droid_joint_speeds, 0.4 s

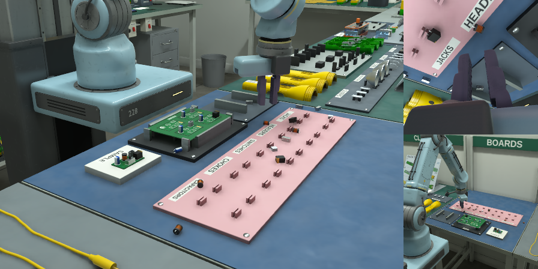R joints -11 34 -12 118 5 34 21, 503 17 52, 0 0 -100, -64 -76 0, 15. Torso joints 487. Base. Camera 839 -766 319, -50 78 -38, 84 54 0

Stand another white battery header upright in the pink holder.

[-0.45, 0.39, -0.31, -0.71, 0.15, 0.48, 0.91, 0.79, 0.000, 0.000, 0.000, 0.000]
